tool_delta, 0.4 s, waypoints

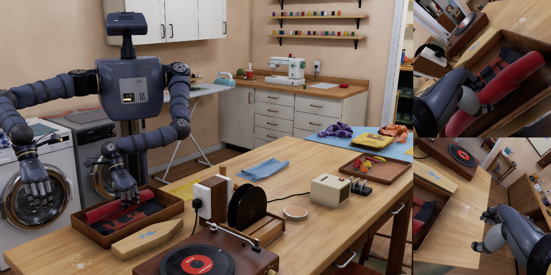R -531 557 1133, 1 100 0, 59 0 -81, 60, tips 15 9 125, 21 84 125, 4 84 125, -13 85 122, -27 87 110. L -330 691 1345, 1 100 -1, -63 1 78, 31, tips 17 -8 124, 21 -55 126, 4 -53 126, -12 -50 122, -28 -90 109. Base. Camera 734, -1 30 95, 100 2 0

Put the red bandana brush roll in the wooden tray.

R500500500500500500501t500500500i500500500m500500500r500500500l500500500 L502513512479500500485t499476497i498512495m501506497r501503499l500500500 B500500500
